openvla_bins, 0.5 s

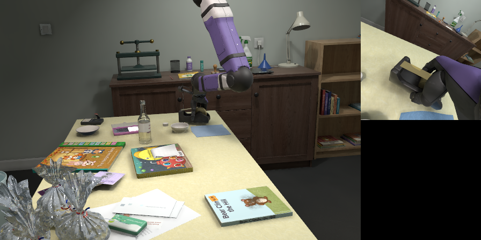R 68 -19 1845, -13 94 31, 20 -28 94, 52, tips 16 13 123, 20 80 123, 4 80 122, -13 79 119, -28 85 105. Base. Camera 541, -4 -96 -28

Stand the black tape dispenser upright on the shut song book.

76 100 112 127 92 117 101 127 128 128 128 128 128 128 128 128 128 128 128 128 129 127 128 128 128
